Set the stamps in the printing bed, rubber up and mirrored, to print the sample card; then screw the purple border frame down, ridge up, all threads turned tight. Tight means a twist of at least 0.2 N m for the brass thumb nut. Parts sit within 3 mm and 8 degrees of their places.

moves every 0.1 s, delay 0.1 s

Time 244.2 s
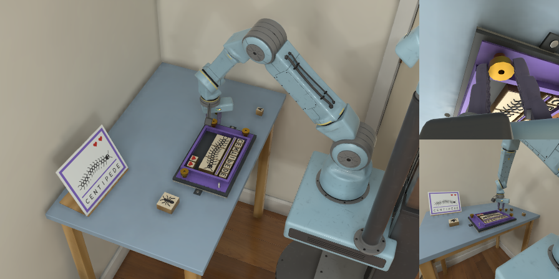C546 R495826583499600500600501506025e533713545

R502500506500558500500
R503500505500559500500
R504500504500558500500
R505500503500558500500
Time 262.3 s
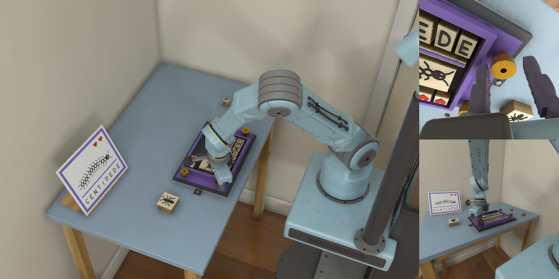C546 R501826517499600500530500405035e537708486

R499500501500495500500
R498500502500488500500
R496500501500474499500
R495500498500461499500
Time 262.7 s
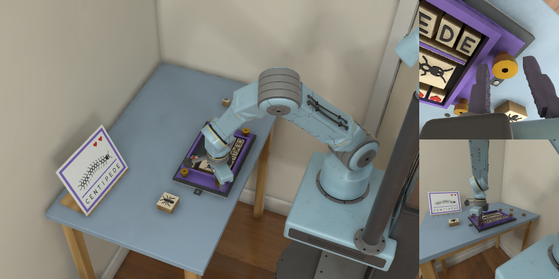C546 R501826517499600500543500410035e537708487

R494500496500452500500
R495500494500447500500
R497500493500446500500
R498500492500446500500
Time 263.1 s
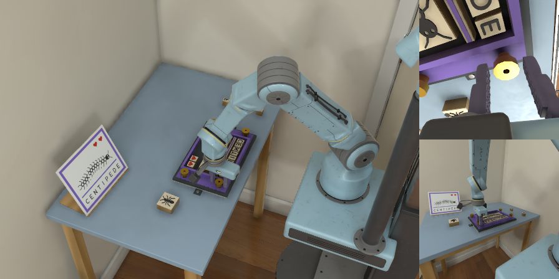C546 R498826515499600500592501461035e536706495

R499499492500446500500
R500500492501446499500
R502500493501446499500
R504500493500446500500
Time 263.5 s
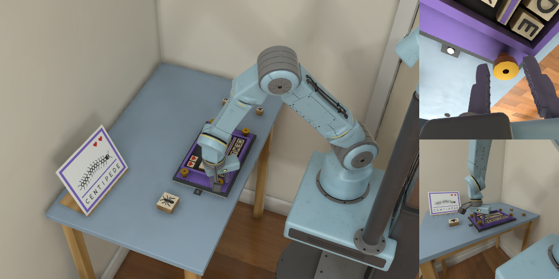C546 R498826512499600500591500541035e537704501

R506500495499447500500
R507500495500446499500
R507500497500446499500
R507500498500445500500
